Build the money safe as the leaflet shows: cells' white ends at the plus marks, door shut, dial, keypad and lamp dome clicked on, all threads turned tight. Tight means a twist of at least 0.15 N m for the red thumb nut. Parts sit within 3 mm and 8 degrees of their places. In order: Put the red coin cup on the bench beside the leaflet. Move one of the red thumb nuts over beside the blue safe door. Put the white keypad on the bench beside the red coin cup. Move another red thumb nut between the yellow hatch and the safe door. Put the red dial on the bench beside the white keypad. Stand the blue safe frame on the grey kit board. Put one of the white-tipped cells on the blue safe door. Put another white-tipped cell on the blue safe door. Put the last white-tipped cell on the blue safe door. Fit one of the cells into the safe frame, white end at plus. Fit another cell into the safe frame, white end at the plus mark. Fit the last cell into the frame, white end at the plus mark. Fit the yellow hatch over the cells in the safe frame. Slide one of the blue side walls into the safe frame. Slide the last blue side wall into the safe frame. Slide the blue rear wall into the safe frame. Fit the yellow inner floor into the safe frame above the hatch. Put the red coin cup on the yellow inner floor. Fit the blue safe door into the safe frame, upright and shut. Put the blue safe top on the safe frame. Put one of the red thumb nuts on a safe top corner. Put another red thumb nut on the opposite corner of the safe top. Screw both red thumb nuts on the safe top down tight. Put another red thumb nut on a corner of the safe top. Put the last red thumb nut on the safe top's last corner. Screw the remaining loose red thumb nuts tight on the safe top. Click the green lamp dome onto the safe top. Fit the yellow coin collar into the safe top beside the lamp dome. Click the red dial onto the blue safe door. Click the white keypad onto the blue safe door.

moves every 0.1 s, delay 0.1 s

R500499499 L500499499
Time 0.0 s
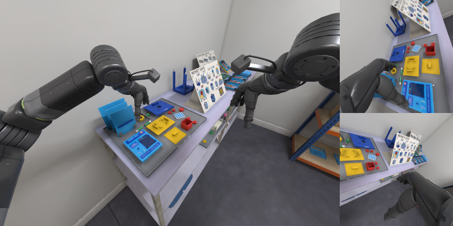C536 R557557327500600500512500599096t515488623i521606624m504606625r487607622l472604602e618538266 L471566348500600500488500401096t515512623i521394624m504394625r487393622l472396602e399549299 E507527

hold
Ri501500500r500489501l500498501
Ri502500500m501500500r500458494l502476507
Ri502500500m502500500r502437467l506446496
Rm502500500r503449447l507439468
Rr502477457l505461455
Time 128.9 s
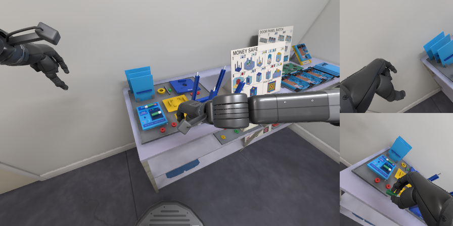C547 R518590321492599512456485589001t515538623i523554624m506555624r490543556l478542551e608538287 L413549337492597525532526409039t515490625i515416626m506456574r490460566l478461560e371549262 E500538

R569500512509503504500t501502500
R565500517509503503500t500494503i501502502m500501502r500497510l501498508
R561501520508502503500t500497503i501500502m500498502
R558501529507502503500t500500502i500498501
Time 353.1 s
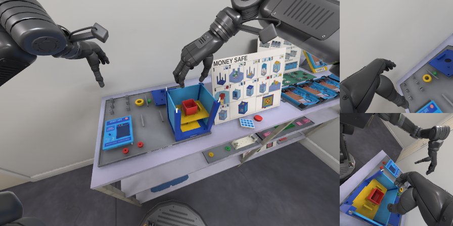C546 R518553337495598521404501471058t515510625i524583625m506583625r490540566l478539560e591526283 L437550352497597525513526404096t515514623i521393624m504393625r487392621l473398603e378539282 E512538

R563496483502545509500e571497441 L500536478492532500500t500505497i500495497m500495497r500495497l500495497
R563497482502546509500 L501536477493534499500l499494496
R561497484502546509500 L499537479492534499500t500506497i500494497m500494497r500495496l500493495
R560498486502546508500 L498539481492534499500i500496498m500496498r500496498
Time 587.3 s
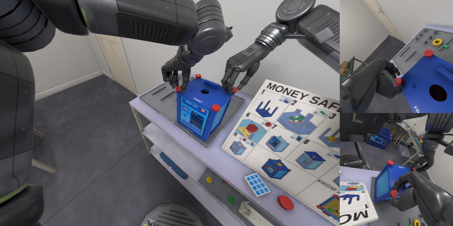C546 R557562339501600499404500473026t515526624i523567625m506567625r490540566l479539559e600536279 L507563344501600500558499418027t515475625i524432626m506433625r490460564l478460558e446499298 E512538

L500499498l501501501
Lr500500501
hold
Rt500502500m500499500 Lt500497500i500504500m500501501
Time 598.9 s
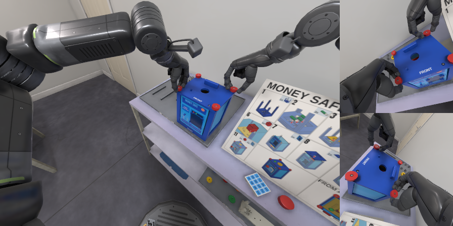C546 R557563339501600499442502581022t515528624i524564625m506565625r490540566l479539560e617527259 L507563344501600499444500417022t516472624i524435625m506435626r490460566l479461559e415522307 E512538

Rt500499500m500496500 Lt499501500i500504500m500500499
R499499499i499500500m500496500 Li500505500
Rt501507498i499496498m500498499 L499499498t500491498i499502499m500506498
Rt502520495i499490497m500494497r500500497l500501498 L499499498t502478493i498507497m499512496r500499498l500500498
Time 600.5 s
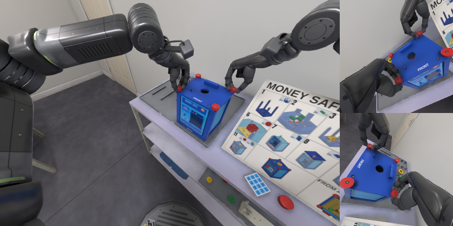C546 R557563339501600499456501590015t513531624i525559625m506561625r490541557l478541552e617524258 L507563344500600500430500428015t516469624i524439625m506438625r490460557l479459552e413525307 E512538

R500500500500519500500t507528489i496486494m500487494r500502499 L499500499500519500500r500498499
R500500499500520500500t507531487i496484494m500486494 L500500500500520500500t501468486
R500500499500520499500t508532486m499485493 L500500499500520500500t499469486i498516494e500509503
R500500499500520499500i497483493 L499500499500520500500
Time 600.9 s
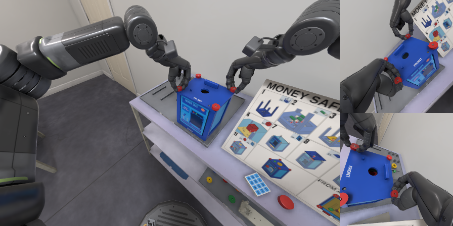C546 R557563339501600499482501598015t512530624i524559625m507561625r490543556l478542551e615521258 L507563344501600499414500449014t519468624i523438625m504440625r490458556l478459551e412530309 E512538

R500500499500520499500i496483493 L499500499500520500500
R500500499500520500500e489487504 L500500499500520500500t497469487
R500500500500520500500 L500500499500519500500
R500500499500520499500t511532486 L500500499500519500500t495469487
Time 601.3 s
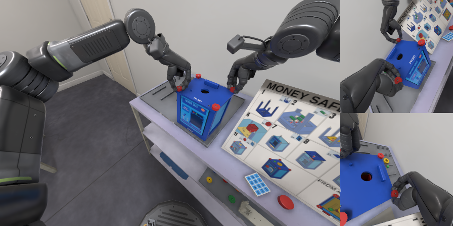C546 R557563339501600499508501600014t511531624i524559625m505561625r490543556l478542551e612517260 L507563344501600499404501474014t519468624i523438625m504440625r490457556l478458551e414533310 E512538

R501500499500518499500 L500500499500519500500
R501500499500512499500 L500500499500513500500
R501500499500506500500t513532486 Lt494469486
hold
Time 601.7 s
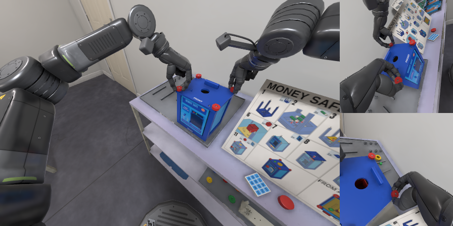C546 R557563339501600499530500595014t510531623i524559625m505561625r490543556l478542551e608513262 L507563344501600499400501496015t519469624i523437625m504441624r490457556l478458551e417536312 E512538

R501499499t511525491i497487495m500488495 Lt497476491i499513496m501512495
Rt504509498i499496499m500496499 L500499498t502492498i500505499m501504499
Rt500499500i500501500m500501500 Lt504501500i500499500m500499500
Rt500499500i500501500m500501500 Lt503502500m500499500
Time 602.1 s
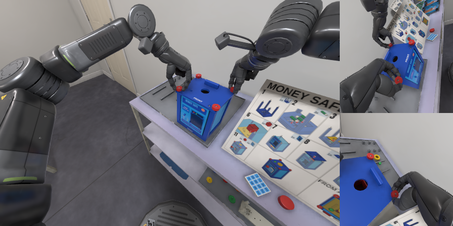C546 R557563339501600499532500595016t509530624i524559625m505562625r490543556l478542551e608513262 L507563344501600499400501497016t516469624i524436626m504441625r490457556l478458551e417537312 E512538

Rt501499500i500502500m500502500 Lt502502500i499499500m499498500
Rt501499500i500502500m500502500 Lt501502500i499498500m500498500
Rt502496500i500506500m500505500r500499501l500499501 Lt501503500i500496500m499496500
Rt504496500i499506499m500503500r500499502l500500503 Lt501503500m500496500
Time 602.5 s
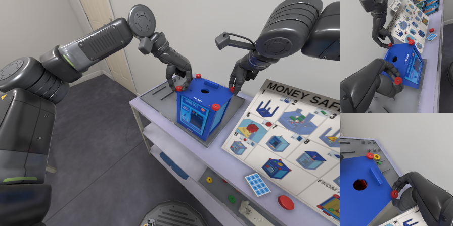C546 R557563339501600499532501595022t510527624i524563626m505565625r490543556l478542551e607513262 L507563344501600499400501497022t518473624i523433626m503437625r490457556l478458551e417537312 E512538

Rt504498501i499504500m501502500r500498506l500499503 Lt500502500i500499500
Rr500499504l501498506 Lt498501500i500501500m502498500r500502503l500501504
Rt502501500r500497504 Lt497500500i501501500m502498500r500502506l500501503
Rr500498503l500500503 Lm502498500r500501504l501502506
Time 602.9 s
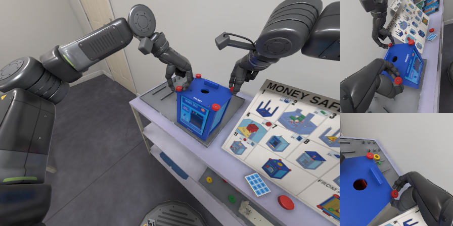C546 R557563339501600499532501595027t513525625i524568626m506567625r490541561l478540556e607513262 L507563344501600499400501497026t518475624i523432626m504434625r490459558l478459553e417537312 E512538

Rr500499503l500500502 Lt498499500r500500503
Lr500500502l500500503
Lm501500500r500500502l500500502
Rr500501501l501500501 Lr500500502
Rr500501501 Lr500500502
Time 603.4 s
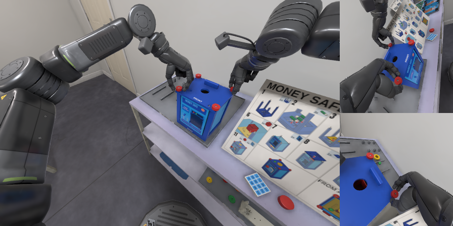C546 R557563339501600499532501595026t514526624i523567626m506567625r490540565l479539559e607513262 L507563344501600499400501497026t515474624i524433626m506433625r490459564l478461559e417536312 E512538

Rr500501501 Lr500500502l500500501
R500498499 Lr500500502
Rr500500501
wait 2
R500497499500497500500 L500498499500497500500
R500496499500491500500 L500497499500491500500
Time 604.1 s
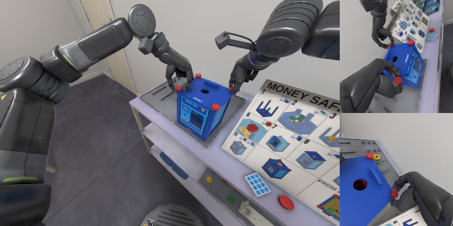C546 R557563339501600499531501595026t514526624i523567626m506567625r490540566l479539560e608513261 L507563344501600499400501496026t515474624i524433626m506433625r490459566l478461560e417536312 E512538

R500497499500475500500 L499497499500475500500e489485492
R500498498499458500500 L499498498500458501500
R501499498499448501500e523527491 L500499498500448501500
R501499499500447501500 L501499498500448500500
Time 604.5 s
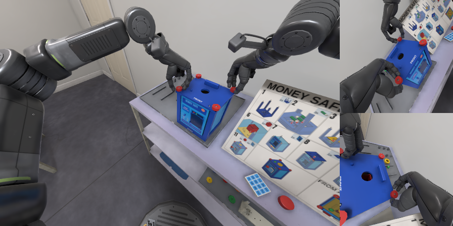C546 R557562339502600498493502600026t514526624i523567626m506567625r490540566l479539560e613517259 L507563344500600499409499459026t515474624i524433626m506433625r490459566l478461560e413532309 E512538

R501499500501458501500 L501499499500458499500
R500500500501470501500t501501500i500497500m500498500 L500500500500470499500t500498500i500503500m500502500
R499499499500483501500t501504500i500494500m500495500 L499500500500483500500t500495500i500506500m500504500
R499499499i500494500 Li500506500m500504500
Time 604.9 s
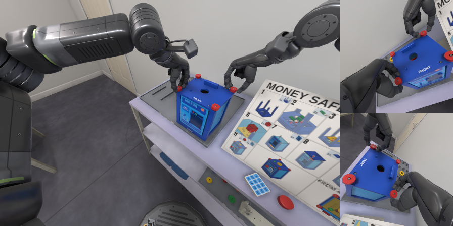C546 R557562339501600499444501583025t515526624i523566626m506566625r490540566l479539560e617526259 L507563344501600499441500419024t515473624i524434626m506434625r490459566l478461560e414523307 E512538

Ri500494500m500495500 Lt500501500i500506500m500505500
Rt500499500i500499499m500495500 Li500501499m500505500
Rt500499500i500497499m500499500 Lt500501500m500502500
Rt501512497i499492498m500496498r500500499l500500499 L500499498t501487497i498508498m500504498r500500499l501500499
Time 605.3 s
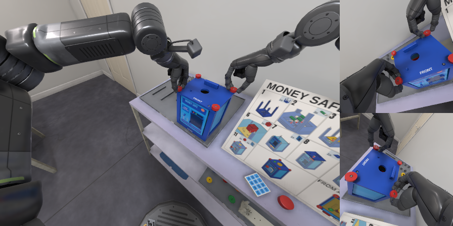C546 R557562339501600499442501581020t515527624i524562626m506561626r490540566l479539560e617527259 L507563344501600499443500418020t515473625i524438626m507438626r490459566l478461560e415522307 E512538

Rt502523492i498487496m499492495r500500497l500500497 Lt502475492i498514496m499509495r500500497l501500497
Rt502525492i498487496m499490495 Lt502475491m499510495
Ri498486495r500500497l501500497 Lt503476492i498514495r500500497
Rt503523492r500500497l501501498 Lr500500497l501500498
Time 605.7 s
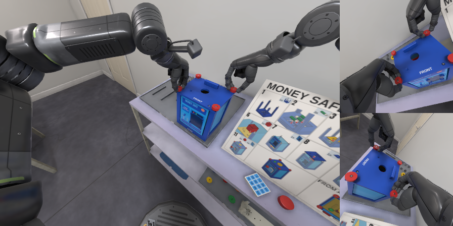C546 R557563339501600499442501581016t514530624i524561626m506560624r490540563l479539557e617527259 L507563344501600499443500418016t514470624i525439626m506439624r490460563l479461557e415522307 E512538

R500499499500501500500r500500497l501501498 Li497514495l501500498
Rt504523492m500490496r500500497l500500498 L500500498500501500500r500500497l500500498
R499500499 Ll500500498
R499500499500502499500t504524491i496486494r500501497l500500498 L500500499500502500500t504477492i497515495r500499497l500500498
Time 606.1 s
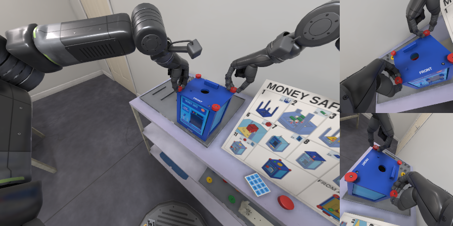C546 R557563339501600499443501582015t514530624i525561626m506560625r491540560l479540554e618527259 L507563344501600499443500418015t514469624i525439626m506439624r490460560l479461555e415522307 E512538

R499500499500508499500t504525491i496485495m500489495l500501498 L499500499500508500500t505474490i496516494m500511495l500499498
R500500499500514500500t505529489i496484494m499488494l500501498e498489496 L499500499500514500500t505471488i496518493m500512494l500499498
R500500499501518500500t506530488i497483494m499487494r499501498 L499500499500518500500t505468486i496519492m499514494r499499498e494509501
R500500498501519500500t507532486i497482493m499486493l500501499 L500500498500520500500m499513494l500499499
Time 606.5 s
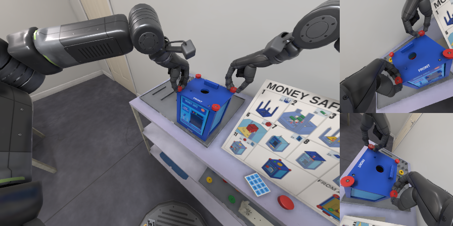C546 R557563339501600499453501588015t513530624i524560626m506560625r491541558l479541552e617526258 L507563344501600499433500426015t516469624i524439626m506440624r490459557l479460552e414523307 E512538

R500500499500520499500r499501499l500501499 L500500499500520500500i496520492r499499499
R500500499500520500500t510532486m499485493r500502499 L500500499500520499500t502469487r500498499l500499499
R500500499500520500500 L500500499500519499500
R500500499500520500500 L500500498500520500500t499469487m501511495
